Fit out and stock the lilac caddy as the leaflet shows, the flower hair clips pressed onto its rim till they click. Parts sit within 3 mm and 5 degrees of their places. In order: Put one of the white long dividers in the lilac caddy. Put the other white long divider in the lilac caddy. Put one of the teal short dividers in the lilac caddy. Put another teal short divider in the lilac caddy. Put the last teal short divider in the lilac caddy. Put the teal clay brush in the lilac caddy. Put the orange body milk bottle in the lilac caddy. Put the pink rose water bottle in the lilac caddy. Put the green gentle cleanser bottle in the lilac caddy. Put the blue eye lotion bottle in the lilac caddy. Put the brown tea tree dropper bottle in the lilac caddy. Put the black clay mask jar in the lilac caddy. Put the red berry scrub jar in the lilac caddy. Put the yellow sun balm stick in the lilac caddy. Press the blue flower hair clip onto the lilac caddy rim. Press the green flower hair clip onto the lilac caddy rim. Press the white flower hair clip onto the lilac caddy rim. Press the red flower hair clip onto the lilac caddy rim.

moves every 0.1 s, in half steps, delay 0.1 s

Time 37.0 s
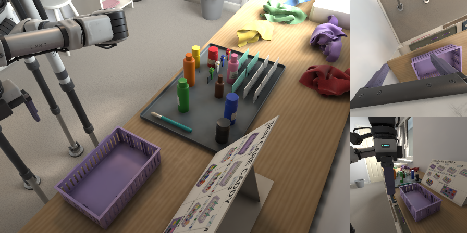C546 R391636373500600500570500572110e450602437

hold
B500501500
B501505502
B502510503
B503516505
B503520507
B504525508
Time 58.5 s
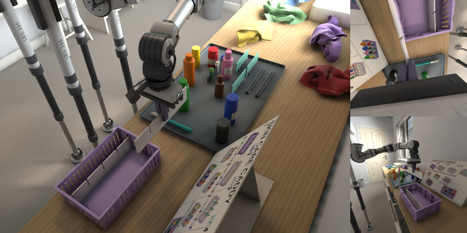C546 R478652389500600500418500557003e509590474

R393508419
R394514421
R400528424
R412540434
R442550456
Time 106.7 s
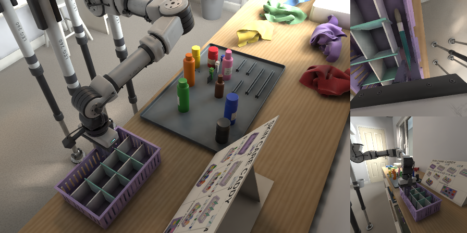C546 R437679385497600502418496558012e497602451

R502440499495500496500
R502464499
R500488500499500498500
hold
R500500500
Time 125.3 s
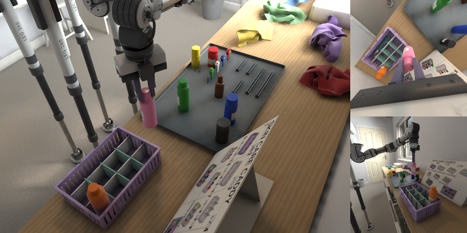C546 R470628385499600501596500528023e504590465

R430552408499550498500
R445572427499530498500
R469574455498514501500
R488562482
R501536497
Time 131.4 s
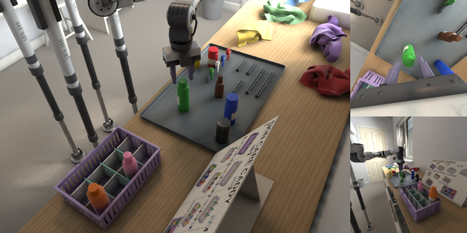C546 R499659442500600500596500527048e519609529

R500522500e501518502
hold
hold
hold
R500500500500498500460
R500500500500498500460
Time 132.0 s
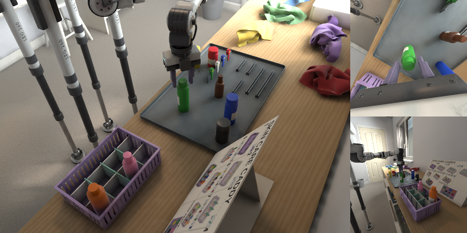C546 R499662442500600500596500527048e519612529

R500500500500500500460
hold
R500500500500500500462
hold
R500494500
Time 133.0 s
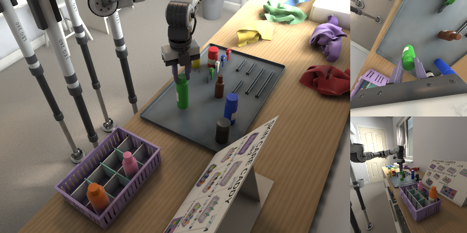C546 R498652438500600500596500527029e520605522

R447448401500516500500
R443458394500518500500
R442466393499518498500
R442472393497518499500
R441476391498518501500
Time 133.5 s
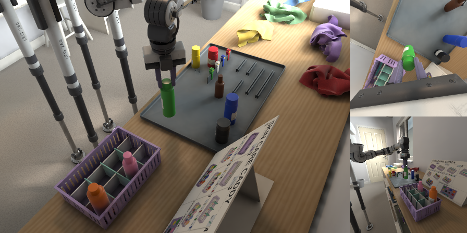C546 R484640412500600501599500512029e517597491

R440480389498518501500
R441488395499514498500
R449498405499512498500
R460510426
R478526455
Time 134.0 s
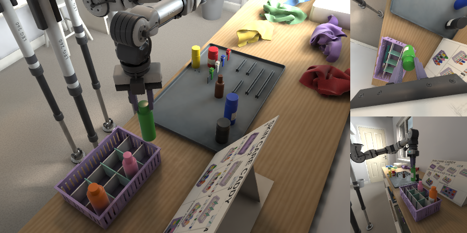C546 R469637386500600501600500499029e505595464

R491530480
hold
hold
hold
R501522502500502500500
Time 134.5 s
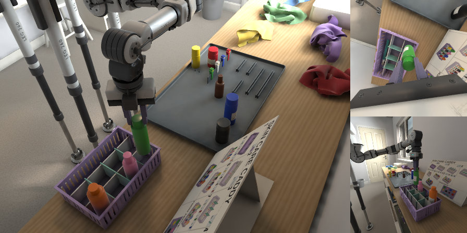C546 R467641382500600500600500499029e504597462

R501546502
R501558502501502502500
R500556500
R500554500
R500552500
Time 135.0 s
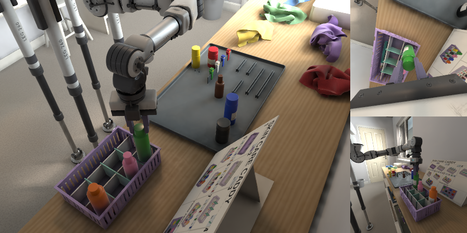C546 R467653382500600501600500498029e506604463

R501544502
R501532502
R500516500
hold
hold
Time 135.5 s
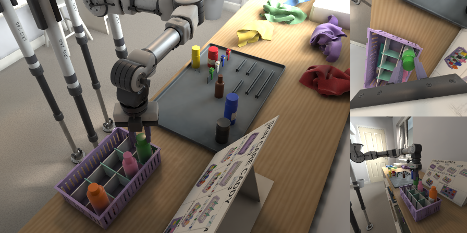C546 R468661382500600501600500498029e506607463

R500506500500500500529
hold
hold
hold
hold
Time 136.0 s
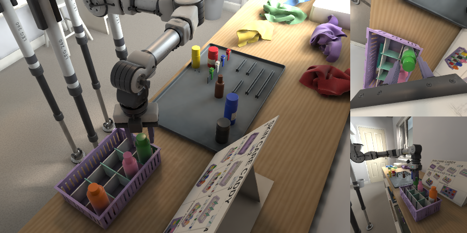C546 R468662382500600501600500498058e506607463

R500498500
R502488499
R502466499
R513446507500494500500
R535438520500486500500
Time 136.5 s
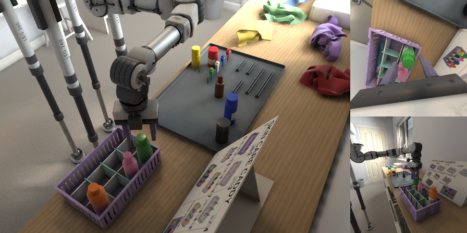C546 R468656382500600500600500499058e506604464

R562448535500466500500
R579468546500442500500
R589484552500426500500
R591492551500420500500
R589496552500418500500
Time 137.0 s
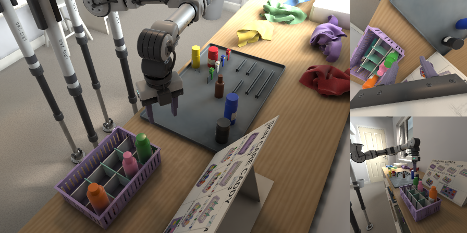C546 R488648394500600500588500548058e514599480

R589496552500418500500
R589496552500418500500
R588496550500418500500
R588496550500420500500
R588496550500420500500
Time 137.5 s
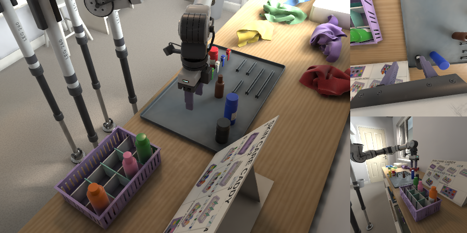C546 R511647407500600499532501595058e518597497

R589498552500420500500
R589500552502418499500
R588510550502424499500
R585528548500436500500
R566546539500456500500
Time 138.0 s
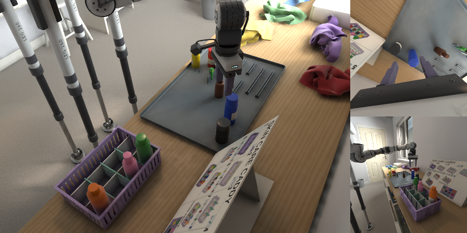C546 R534649421500600500465500594058e519596509

R539556522500478500500
R515544508
R503522501
hold
hold
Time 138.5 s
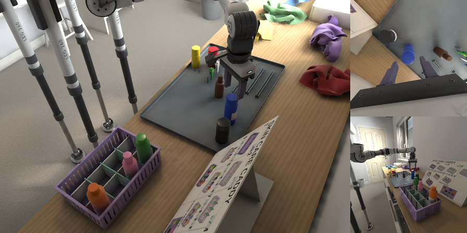C546 R539657424500600500456500590058e520600512

hold
R499516498
R498530496
R498534496502502499500
R499526498
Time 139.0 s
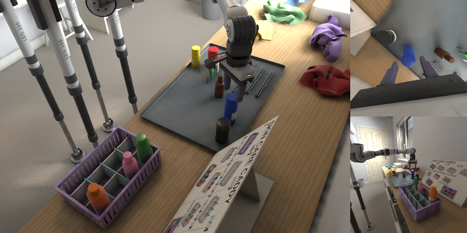C546 R539662423500600500456500590058e520603511

R500528500500500500500
R501532502e503522501
R501524502e502520504
hold
hold
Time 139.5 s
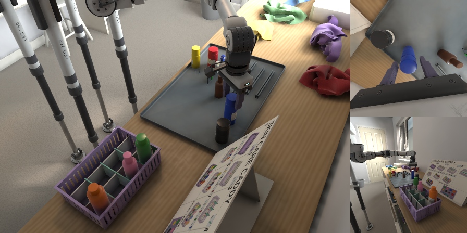C546 R539668423500600500456500590058e520606511

hold
R499500498500500500460
R499500498500500500460
R500500500500500500460
hold
hold
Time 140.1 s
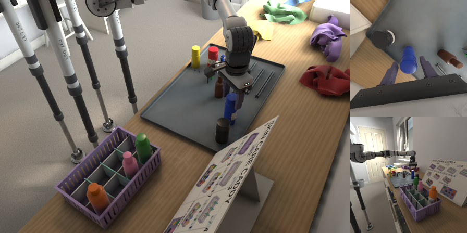C546 R539668423500600500456500590049e520606511

R500500500500500500460
R500498500500500500490
R500486500500500500490
R497468499500500500490
R493436495
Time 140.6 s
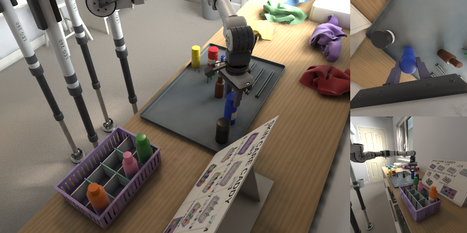C546 R539666423500600500456500590039e520605511

R485408490500494500500
R468394474500474500500
R450398461500454500500
R435416451500436500500
R429436448500426500500
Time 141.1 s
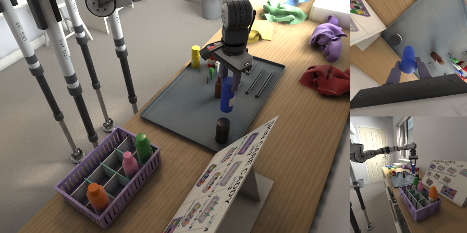C546 R531643417500600501437500578039e518591505

R424454443500422500500
R420464441500420500500
R418474440500420500500
R417478438497420499500
R417482438497420499500e476480438
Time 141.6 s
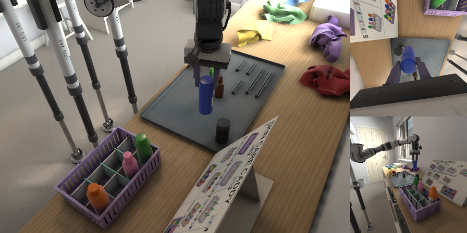C546 R510632402500600501402500519039e512582490

R417482438500420500500e477498433
R417484438500420500500e472496431
R417484438498420501500e466490432
R417482438497420499500e465498430
R417482438500420500500e459500429
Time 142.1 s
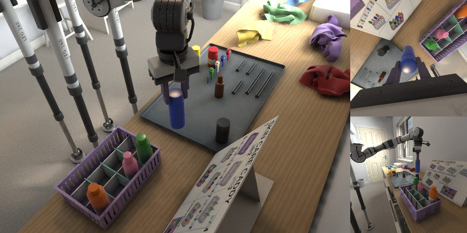C546 R489628386500600500414500449039e504580472

R417486438500420500500
R417488438500420500500
R417492438497422499500
R417500438497422499500e442506431
R417518438500422500500e444526430
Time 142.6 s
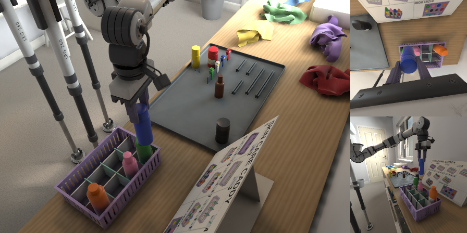C546 R467625369500600500468500405039e490578454

R419540439500424500500
R432570450500442500500
R449588464497462499500
R473586480498482501500
R489566492
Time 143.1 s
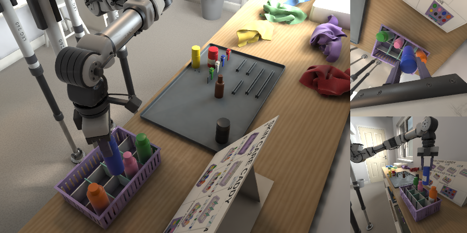C546 R450641356500600500519500402039e480588441

R499536498
hold
hold
hold
R498522501
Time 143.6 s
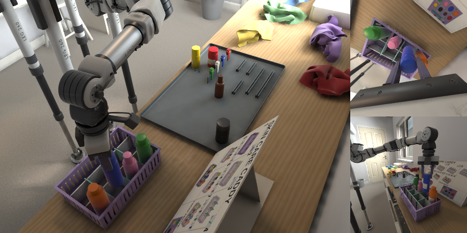C546 R450647356500600500519500402039e481590441

R496544500
R498558501
R500556500
R500554500
R498552501
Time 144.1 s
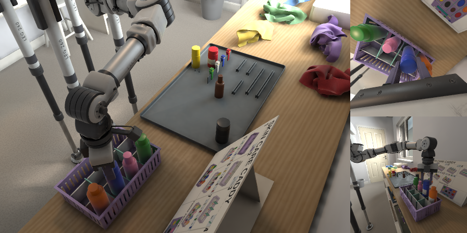C546 R449661356500600500519500402039e482596440

R498544501
R500532500
R500516500
hold
hold
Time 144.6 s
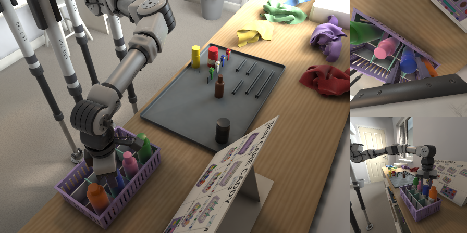C546 R449667356500600500519500402039e483599439

hold
R500504500500500500510
hold
hold
hold
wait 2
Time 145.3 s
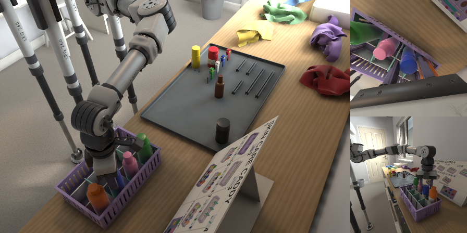C546 R449668356500600500519500402049e483599439

R500486500
R502460499
R511442512
R529440532500504500500
R550454559500514500500
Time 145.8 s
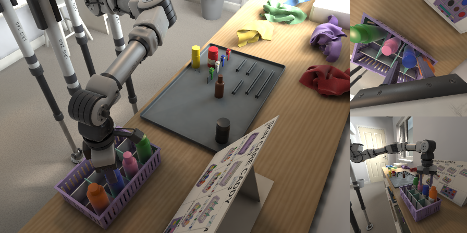C546 R451658359500600499518499402049e485594443

R571466582500530500500
R583480599503542501500
R585488604503550501500
R586494606503556501500
R588496605502558499500e567506612
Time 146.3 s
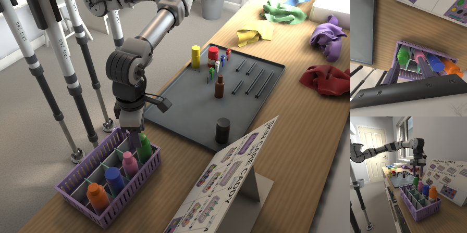C546 R471653383500600499481499402049e505588467

R588498605502558499500
R588498605503558501500
R587498603501558502500
R587498603501556502500
R588498605502556499500
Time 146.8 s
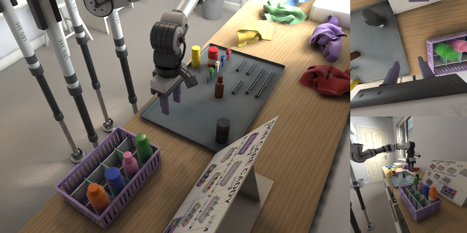C546 R494652410499600499435499424049e517591498

R587498603502556499500
R587498603502558499500
R587500603502558499500
R587502603500556500500
R586506601501554502500e488528600
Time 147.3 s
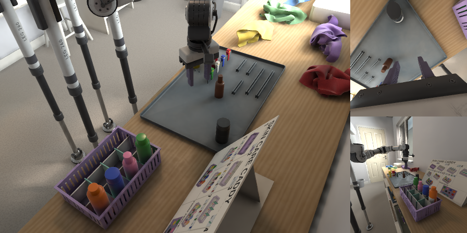C546 R517651437500600500406500465049e517595527

R584518598502546499500e485534590
R577532588502532499500
R558542569502518499500
R532550539
R513540516500502500500
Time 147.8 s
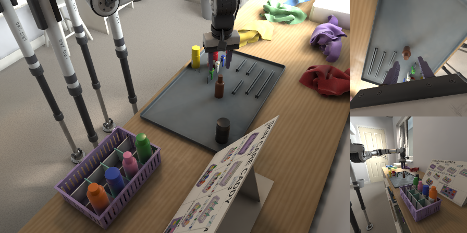C546 R533660457500600500401500490049e514603545

R504522503
hold
hold
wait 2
R502514499500500500487
R503530496
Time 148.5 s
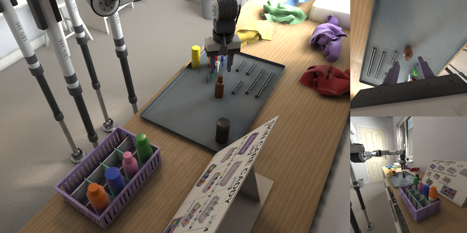C546 R534663457500600500401500490049e514605545

R503532496
R501524497
R500526500
R500532500
R500522500
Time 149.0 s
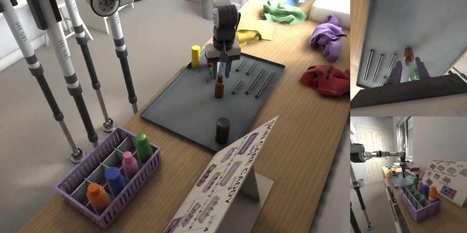C546 R534671457500600500401500490036e514609545

R500508500
hold
hold
R500500500500500500464
hold
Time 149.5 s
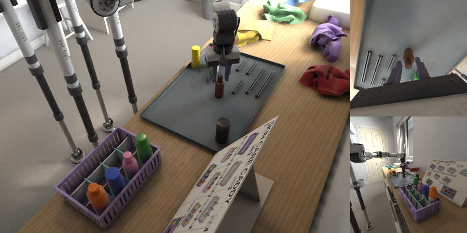C546 R534673457500600500401500490036e514609545

hold
hold
hold
hold
R500498500
R500486500
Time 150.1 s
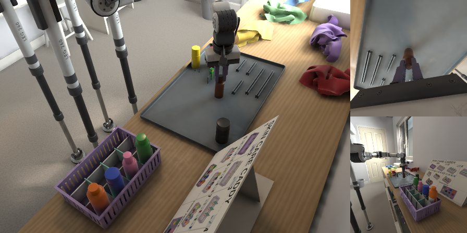C546 R534672457500600500401500490017e514609545

R499468498
R494438492
R482410483500496500500
R460400463500488500500
R439406442500476500500
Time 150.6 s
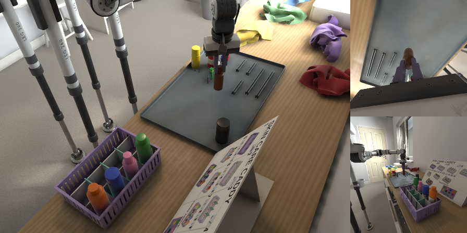C546 R530655453500600500401500486017e514600542

R420426423500466500500
R409446415501458502500
R403462409501456502500
R402472407500454500500
R400480406500454500500
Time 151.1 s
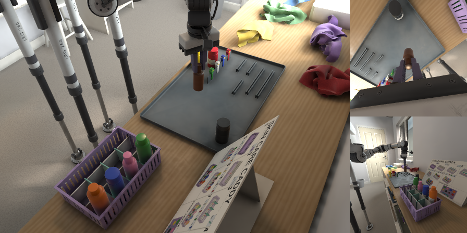C546 R507642431500600501412500452017e516587520

R400482406498454501500e492470393
R399482405498452501500e490486388
R400482406500452500500e487502382
R400484406500454500500e475498382
R401482405498454501500e463488384
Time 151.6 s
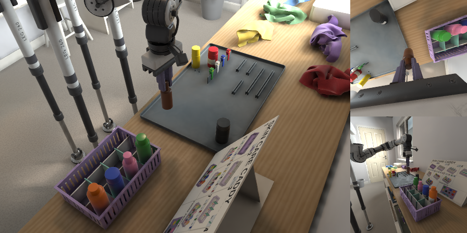C546 R481637406500600501439500421017e513583490

R401480405497454499500e457502382
R400482406499454498500e448506383
R399488405500454500500
R399492405500454500500
R402508407497456499500
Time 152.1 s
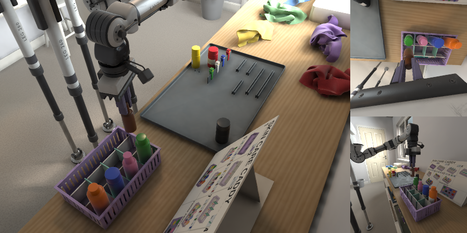C546 R455633381499600501476501403017e497582460

R407528411497460499500
R424556425498472501500
R444578446498484501500
R470580470
R492564489
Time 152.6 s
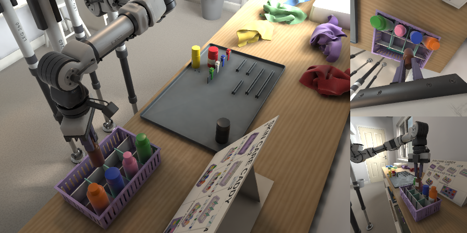C546 R437647364500600500498500400017e483589442

R501536497
R503514501
hold
hold
R500522500
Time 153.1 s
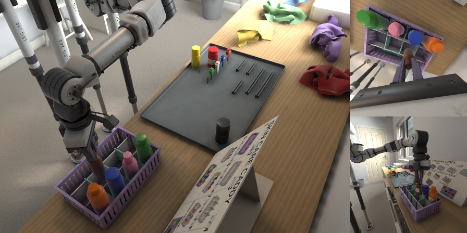C546 R437652364499600500498500400017e483591442

R499546503
R499558503
R500556500
R500554500
R500552500
